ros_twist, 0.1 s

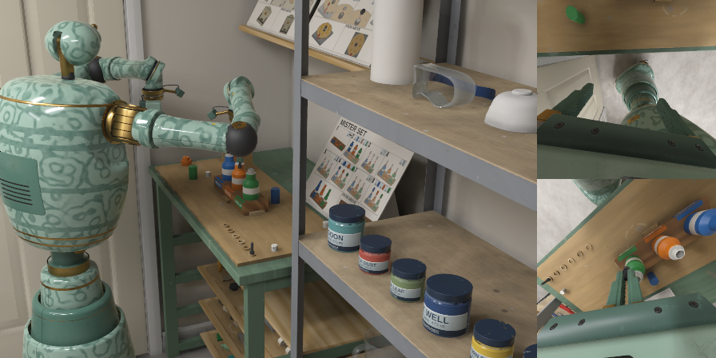R 378 -384 191, 1 1 -100, 84 54 1, 6. L 326 -94 231, 0 0 -100, -76 -64 0, 110. Base. Camera -1301 -1531 873, 80 49 -35, 53 -85 0

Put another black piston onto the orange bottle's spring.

right_twist: {linear: {x: 0.170, y: 0.120, z: 0.081}, angular: {x: 0.00, y: 0.00, z: 0.00}}
right_gripper: {position: 0.000}
left_twist: {linear: {x: 0.000, y: 0.000, z: 0.000}, angular: {x: 0.00, y: 0.00, z: 0.00}}
left_gripper: {position: 0.110}
cmd_vel: {linear: {x: 0.000, y: 0.000}, angular: {z: 0.00}}
